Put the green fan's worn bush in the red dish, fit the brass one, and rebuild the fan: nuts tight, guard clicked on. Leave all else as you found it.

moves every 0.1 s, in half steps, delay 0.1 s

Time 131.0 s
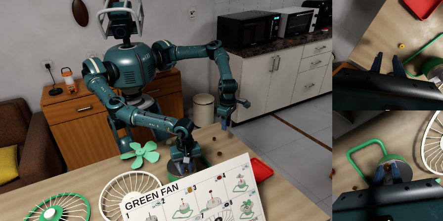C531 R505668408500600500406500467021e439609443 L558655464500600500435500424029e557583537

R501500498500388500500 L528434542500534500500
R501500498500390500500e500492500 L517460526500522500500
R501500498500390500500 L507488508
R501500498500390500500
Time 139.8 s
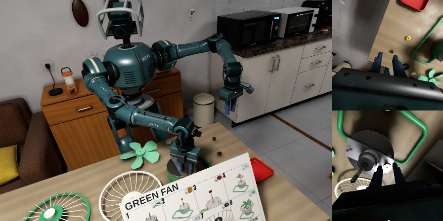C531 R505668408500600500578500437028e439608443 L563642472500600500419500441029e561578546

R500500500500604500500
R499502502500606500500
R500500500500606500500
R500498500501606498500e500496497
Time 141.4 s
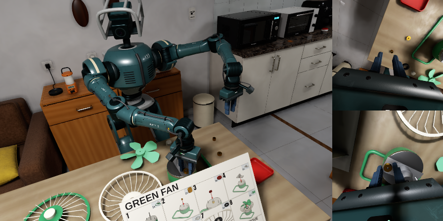C531 R505668408500600500423500563028e439609444 L563642472500600500419500441029e561578546

R500502500500598500472
R500500500500560500500
R500500500500512500500
R500500500500456500500
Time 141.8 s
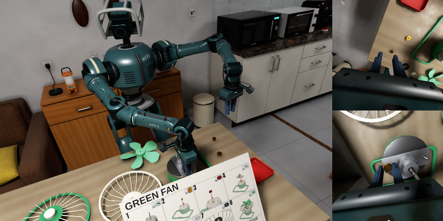C531 R505668408500600500467500595022e439609444 L563642472500600500419500441029e561578546

R500500500500416500500
R500500500500398500500e497492498
R502500501500394500500
R502500501500394500500
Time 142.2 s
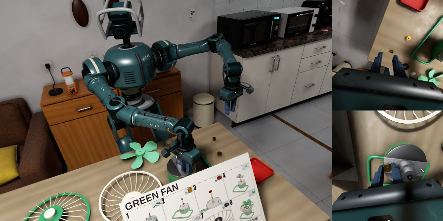C531 R505668408500600500425500567021e439609443 L563642472500600500419500441029e561578546

R500500500501396498500
R500500500501396498500
R500500500500394500500
R500500500500394500500
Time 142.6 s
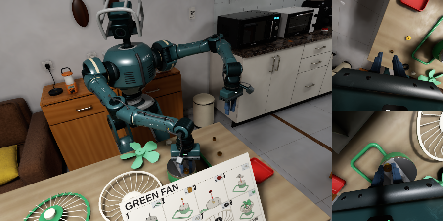C531 R505668408500600500401500485021e439609443 L563642472500600500419500441029e561578546

R500500500500396500500e496492499
R500500500500396500500
R500500500500394500500
R500500500500394500500
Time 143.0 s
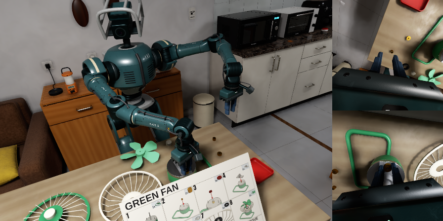C531 R505668408500600500433500426021e439608443 L563642472500600500419500441029e561578546

R500500500500396500500
R500500500500396500500
R500500500500394500500
R500500500500394500500e498494499
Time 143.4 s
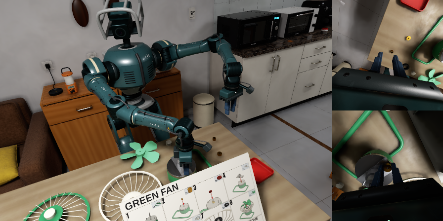C531 R505668408500600500505500400021e439608443 L563642472500600500419500441029e561578546

R500500500500396500500
R500500500500396500500
R500500500500394500500
R500500500500394500500
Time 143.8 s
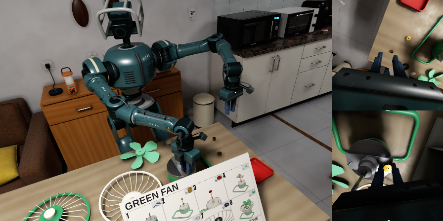C531 R505668408500600500574500433021e439607443 L563642472500600500419500441029e561578546

R501500498500396500500
R501500498500396500500e500490500
R501500498500394500500
R501500498500394500500
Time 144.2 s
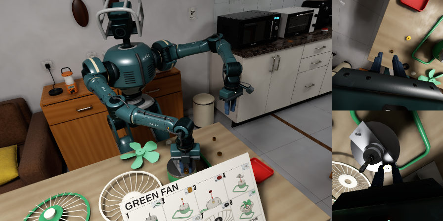C531 R505668408500600500599500515021e439607443 L563642472500600500419500441029e561578546

R501500498500402500500
R501500498500438500500
hold
hold
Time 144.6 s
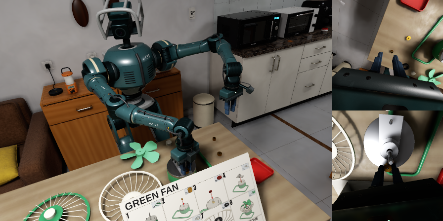C531 R505668408500600500576500565021e439607443 L563642472500600500419500441029e561578546

hold
R501500498500546500510
R501500498500592500507
R501500498500610500500
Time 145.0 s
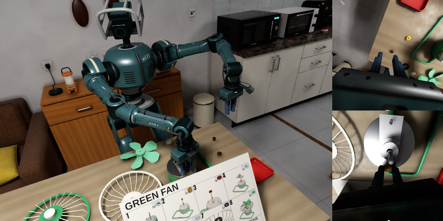C531 R505668408500600500588500548026e439607443 L563642472500600500419500441029e561578546

R500500500500610500500e498496499
R500500500500610500500
R500498500500610500500
R499500502500610500500
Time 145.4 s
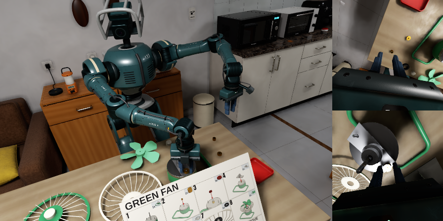C531 R505668407500600500598500478028e439607443 L563642472500600500419500441029e561578546

R500500500500610500500
R500500500500610500500
R500500500500610500500e503498500
R500500500500610500500
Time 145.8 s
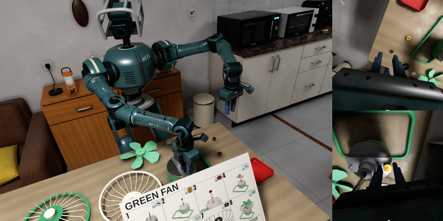C531 R505668408500600500541500409028e439608443 L563642472500600500419500441029e561578546

R500500500500610500500
R500502503502610501500
R500500500500610500500
R500500500500610500500e496496499
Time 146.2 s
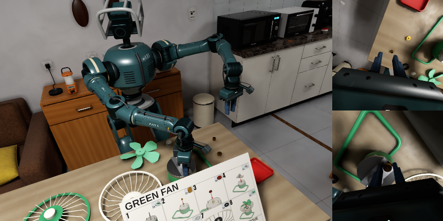C531 R505668408500600500471500404028e439608443 L563642472500600500419500441029e561578546

R498500499500610500500
R501498498500610500500
R502500501501608498500
R500500500500608500500
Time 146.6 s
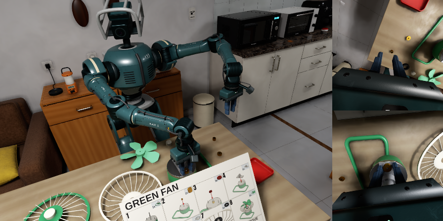C531 R505668408500600500410500456028e439608443 L563642472500600500419500441029e561578546

R498500499500610500500
R500500500500610500500e498498499
R500500500500610500500
R500500500500610500500
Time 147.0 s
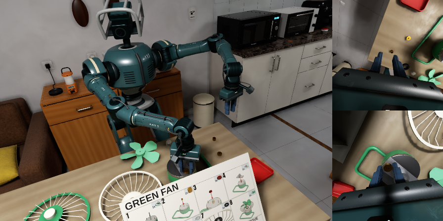C531 R505668408500600500411500545028e439608443 L563642472500600500419500441029e561578546

R499500502500610500500
R500500500500610500500
R500502500500602500471
R502502501500562500500e500496500
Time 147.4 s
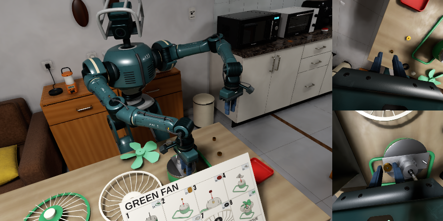C531 R505668408500600500462500593028e439609443 L563642472500600500419500441029e561578546

R500500500500512500500
R498498499500456500500
R500500500500412500500
R500500500500394500500
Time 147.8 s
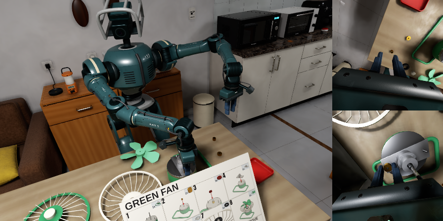C531 R505668408500600500475500597021e439609443 L563642472500600500419500441029e561578546

R500500500500392500500
R500500500500390500500
R500500500500390500500
R500500500500390500500e498492499
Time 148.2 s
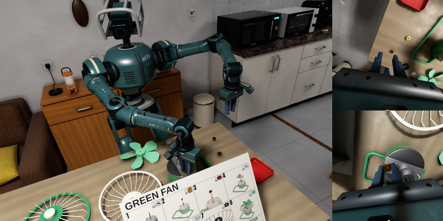C531 R505668408500600500408500540020e439609443 L563642472500600500419500441029e561578546

R500500500500390500500
R500500500500392500500
R500500500500392500500
R500500500500390500500
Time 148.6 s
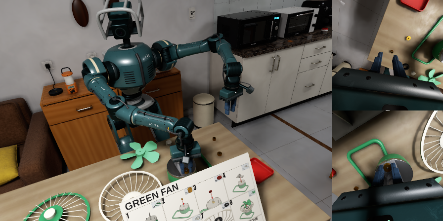C531 R505668408500600500405500470020e439608443 L563642472500600500419500441029e561578546

R500500500500390500500
R500500500500390500500e501492498
R500500500500390500500
R501500498500390500500
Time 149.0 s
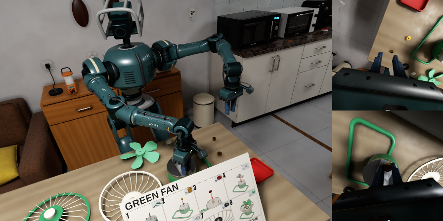C531 R505668408500600500457500410020e439608443 L563642472500600500419500441029e561578546

R500500500500390500500
R500500500500390500500
R500500500500390500500
R500500500500392500500
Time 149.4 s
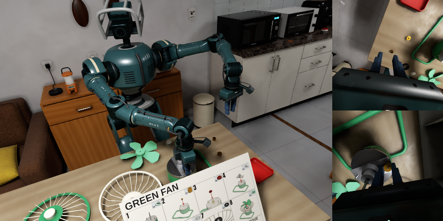C531 R505668408500600500537500407020e439608443 L563642472500600500419500441029e561578546

R500500500500392500500e501492498
R500500500500390500500
R500500500500390500500
R500500500500390500500
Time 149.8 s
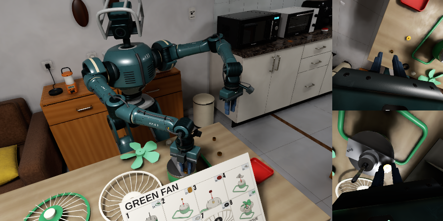C531 R505668408500600500593500463020e439607443 L563642472500600500419500441029e561578546

R500500500500390500500
R500500500500390500500
R500500500500398500500
R500500500500436500500
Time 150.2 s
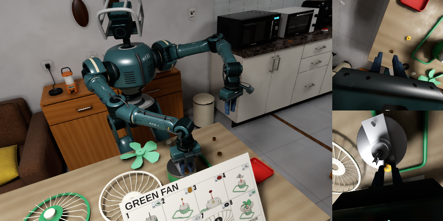C531 R505668408500600500591500542020e439607443 L563642472500600500419500441029e561578546

hold
R500500500500496500500
hold
hold
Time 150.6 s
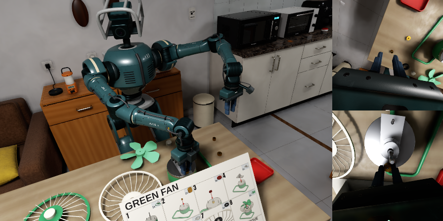C531 R505668408500600500575500566020e439607443 L563642472500600500419500441029e561578546

R500500500500546500510e496492499
R500500500500592500508
R500500500500608500500
R500500500500608500500
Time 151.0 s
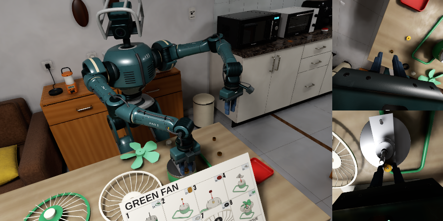C531 R505668408500600500592500538028e439606443 L563642472500600500419500441029e561578546

R500500500500610500500
R500500500500610500500
R500500500500608500500e498496499
R500500500500608500500
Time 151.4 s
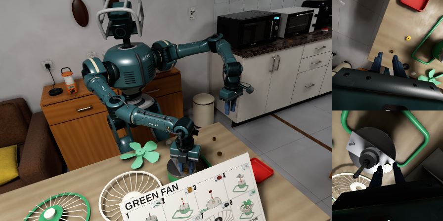C531 R505668408500600500591500459028e439608443 L563642472500600500419500441029e561578546

R500498500500610500500
R500500500500610500500
R500500500500610500500
R500502500500610500500
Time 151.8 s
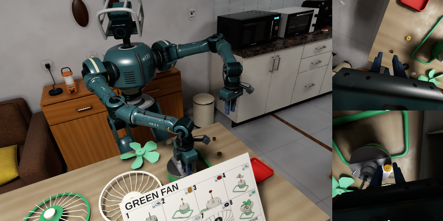C531 R505668408500600500533500405028e439607443 L563642472500600500419500441029e561578546

R500500500500608500500e503496500
R500500500500608500500
R500498500500610500500
R500502500500610500500
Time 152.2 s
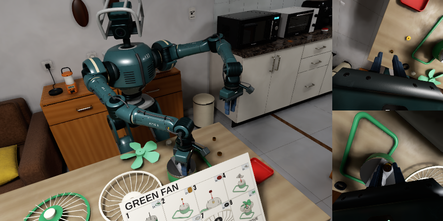C531 R505668408500600500445500417028e439608443 L563642472500600500419500441029e561578546

R500500500500608500500
R500500500501608498500
R500500500501610498500e497498498
R498500499500610500500
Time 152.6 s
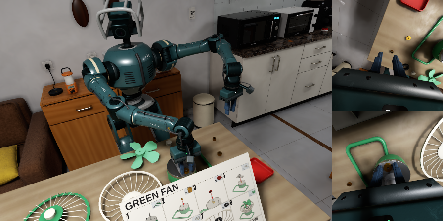C531 R505668408500600500401500483028e439608443 L563642472500600500419500441029e561578546

R500498500500610500500
R500500500500608500500
R500500500500608500500
R500500500500602500472
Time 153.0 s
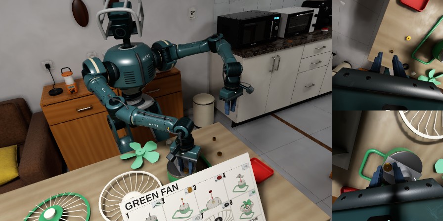C531 R505668408500600500415500552028e439609443 L563642472500600500419500441029e561578546

R500502500500562500500
R500502500500512500500
R500500500500458500500e502490497
R500500500500418500500
